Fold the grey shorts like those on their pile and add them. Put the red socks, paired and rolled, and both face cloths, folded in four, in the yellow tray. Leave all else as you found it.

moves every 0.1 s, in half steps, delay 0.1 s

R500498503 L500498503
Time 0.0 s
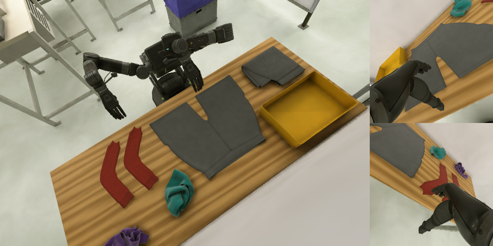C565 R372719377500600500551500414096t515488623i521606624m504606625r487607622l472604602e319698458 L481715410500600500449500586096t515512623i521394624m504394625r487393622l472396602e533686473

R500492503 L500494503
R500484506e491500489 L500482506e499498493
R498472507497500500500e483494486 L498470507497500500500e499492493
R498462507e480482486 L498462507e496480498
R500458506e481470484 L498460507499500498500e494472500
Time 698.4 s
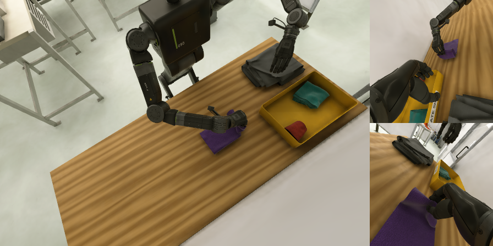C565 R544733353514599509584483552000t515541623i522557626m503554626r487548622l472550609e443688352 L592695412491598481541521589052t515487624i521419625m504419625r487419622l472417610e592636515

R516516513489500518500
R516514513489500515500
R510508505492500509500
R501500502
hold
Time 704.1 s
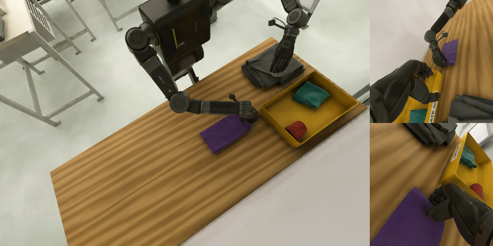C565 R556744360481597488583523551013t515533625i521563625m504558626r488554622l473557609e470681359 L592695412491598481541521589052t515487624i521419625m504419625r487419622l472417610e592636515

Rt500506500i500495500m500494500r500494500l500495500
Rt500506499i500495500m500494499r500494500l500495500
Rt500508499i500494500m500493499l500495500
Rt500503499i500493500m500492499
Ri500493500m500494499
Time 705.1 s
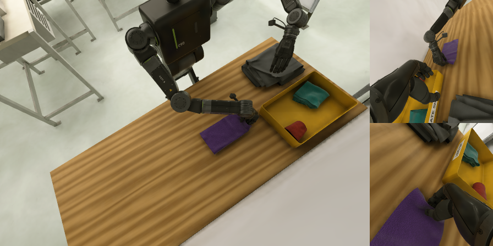C565 R555744360479597487582525551005t515532626i521553626m504551626r488547622l472549609e471681359 L592695412491598481541521589052t515487624i521419625m504419625r487419622l472417610e592636515

hold
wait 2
R496500498i500484493
R496492498502500496500
R495484497503500492500
R492478497505500490500e479498481
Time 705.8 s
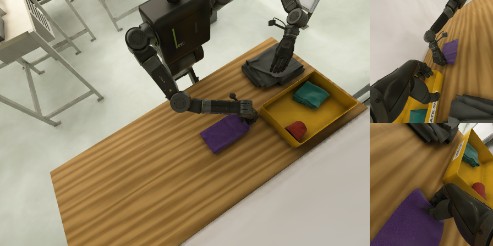C565 R555743360480597487582523551003t513534625i517553626m503550626r488547622l472549609e469681358 L592695412491598481541521589052t515487624i521419625m504419625r487419622l472417610e592636515

R492474497508500491500
R490474495507500489500
R489476493508500488500
R486480493508500488500
R485480492508500488500
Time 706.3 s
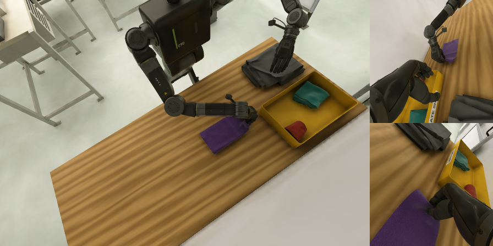C565 R553737358491599494584510553003t513534625i516553626m503551626r488547622l472549609e461682354 L592695412491598481541521589052t515487624i521419625m504419625r487419622l472417610e592636515

R484482493508500488500
R482484491507500489500
R488490495
R496494498502500499500
hold
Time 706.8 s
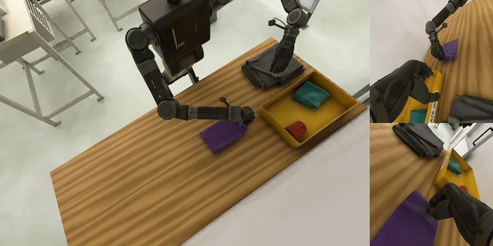C565 R550734357498600499585502553002t513535625i517553626m503550626r488547622l472549609e456683352 L592695412491598481541521589052t515487624i521419625m504419625r487419622l472417610e592636515

hold
R488490495503500495500
R480480488507500489500
R476476487508502488500
R477474488507500489500
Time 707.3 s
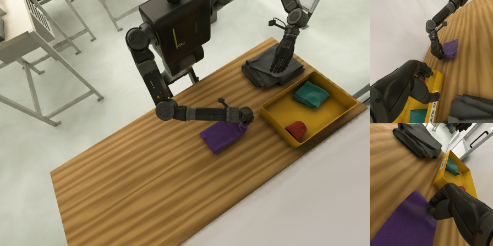C565 R548731355503600502585496553001t513536625i517553626m503550626r488547622l472549609e450684350 L592695412491598481541521589052t515487624i521419625m504419625r487419622l472417610e592636515

R477478488507500489500
R477478485508500488500
R474480485508500488500
R474480485508500488500
R474482485508500488500
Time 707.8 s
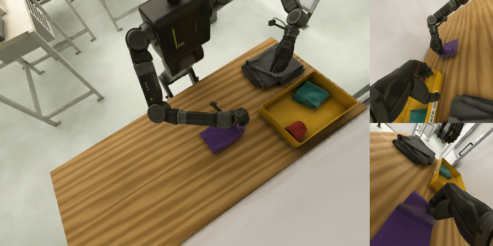C565 R543725352514599508584483552001t513536625i517553626m503550626r488547622l472549609e441686349 L592695412491598481541521589052t515487624i521419625m504419625r487419622l472417610e592636515

R474482485508500488500
R471484485510500487500
R473484484510500487500
R473484484510500487500
R473486484508500485500
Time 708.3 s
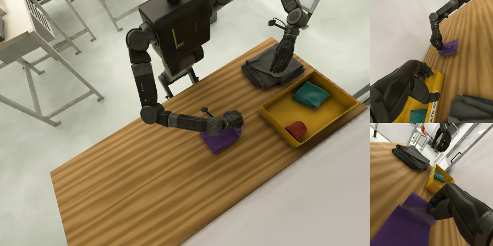C565 R536721348526595516581469550001t513536625i516554626m503550626r488547622l472549609e432688350 L592695412491598481541521589052t515487624i521419625m504419625r487419622l472417610e592636515

R470490483508500485500
R470492483510500484500
R469498482511500485500
R470502481510500487500
R472508482510500487500
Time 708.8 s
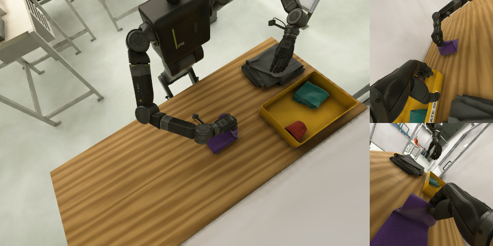C565 R528719343540588525575453546000t513537625i516554626m503551626r488547622l472549609e425691352 L592695412491598481541521589052t515487624i521419625m504419625r487419622l472417610e592636515

R470512483510500487500
R471512485508500485500
R473514484507500486500
R474516485508500488500
R474516485508500488500
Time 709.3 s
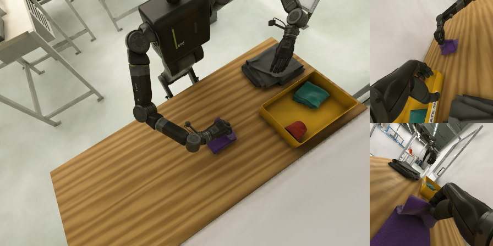C565 R522722339550581531569441543000t513537625i516554626m503551627r488547622l472549609e421695356 L592695412491598481541521589052t515487624i521419625m504419625r487419622l472417610e592636515

R474516485507500489500
R474518485506500492500
R477518485505500493500
R476520487505498493500
R477520485505500490500
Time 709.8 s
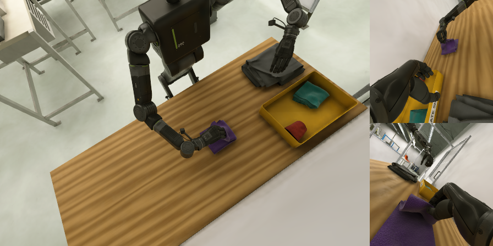C565 R516728335557574536563432539000t513537625i516554626m503551627r488547622l472549609e421697358 L592695412491598481541521589052t515487624i521419625m504419625r487419622l472417610e592636515

R478520487505500490500
R478522487
R478520487503500497500
R480520488503500497500
R481520490502500496500
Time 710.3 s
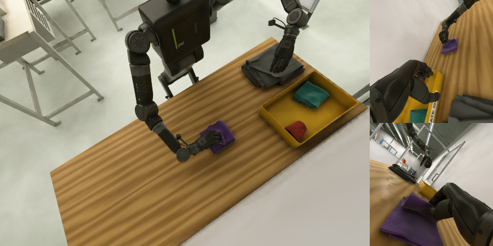C565 R511733332561569538559428536000t513537625i516554626m503551627r488547622l472549609e423697359 L592695412491598481541521589052t515487624i521419625m504419625r487419622l472417610e592636515

R488512492
R495504497
hold
hold
hold
R492502497502500499500
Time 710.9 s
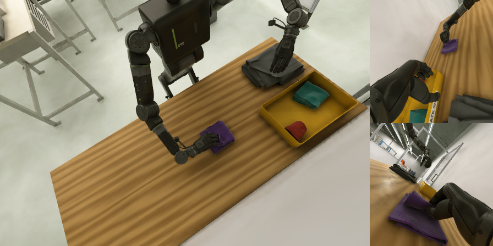C565 R509735331562568538558427536000t513537625i516554626m503551627r488547622l472549609e424697359 L592695412491598481541521589052t515487624i521419625m504419625r487419622l472417610e592636515

R488506492
R487506490
R486506493502500499500
R485508492
R488506492500500497500
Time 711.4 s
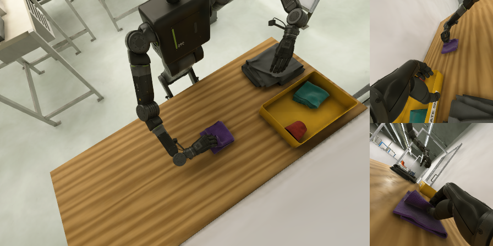C565 R505738329563567539557426535000t513537624i516554626m503551627r488547622l472549609e424697358 L592695412491598481541521589052t515487624i521419625m504419625r487419622l472417610e592636515

R492502497
hold
R497500500
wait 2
Rt504519492i504489495m502495496r499505500l499504501
R496500498t503504498i503501499m501507499r500510500l499510501
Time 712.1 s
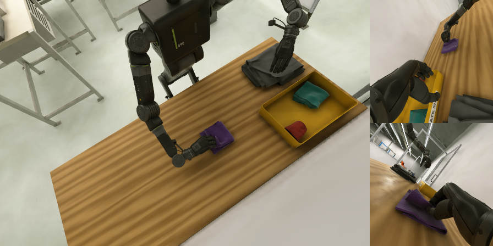C565 R505738329563567539557426535000t514538624i518554626m503551627r487547622l472550609e425697358 L592695412491598481541521589052t515487624i521419625m504419625r487419622l472417610e592636515

R495500497t501493500i503512501m501511500r499519502l499517501
R495500497t500490500i501511500m500511499r500513500l500513500
R495500497t500489501i501509499m500509499l501506499
R493500498t500495500i501502499m500504499r501503499l501503499
R492500497t500499500
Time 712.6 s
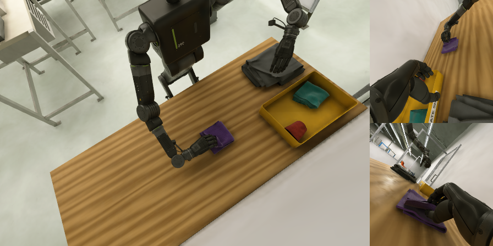C565 R504738328563567539557426535023t515528624i521566625m504565625r487565622l472566609e425696357 L592695412491598481541521589052t515487624i521419625m504419625r487419622l472417610e592636515

R492502497t500501500i500499500
R493500495
R495498497e496492493
R495498497e495492494
R490498495
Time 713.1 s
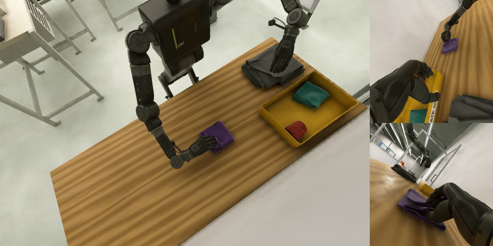C565 R503738327563567539557426535022t515529624i521565625m504565625r488566622l472567609e424695356 L592695412491598481541521589052t515487624i521419625m504419625r487419622l472417610e592636515

R488496492
R484496490
R482496489
R480496488
R478496487500500503500
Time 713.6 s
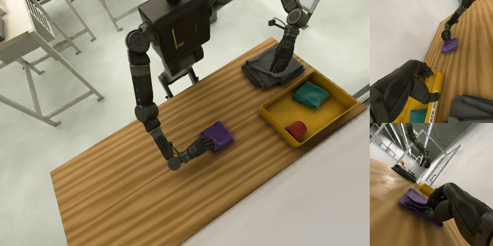C565 R498738324563567539557426535022t515529624i521565625m504565625r488566622l472567609e424694355 L592695412491598481541521589052t515487624i521419625m504419625r487419622l472417610e592636515

R477494485498500504500
R476490484497500505500
R473486484495500507500
R470478483495500510500
R471470485493502511500
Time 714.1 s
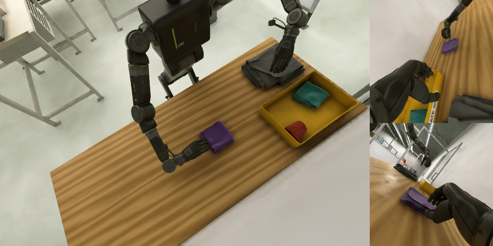C565 R492735320559572537561430538022t515529624i521565625m504565625r488566622l472567609e418692353 L592695412491598481541521589052t515487624i521419625m504419625r487419622l472417610e592636515

R471456493490506513500
R470442505490512516500
R472432513491516518500e402476515
R476424518491516518500e407464511
R484424521490516519500
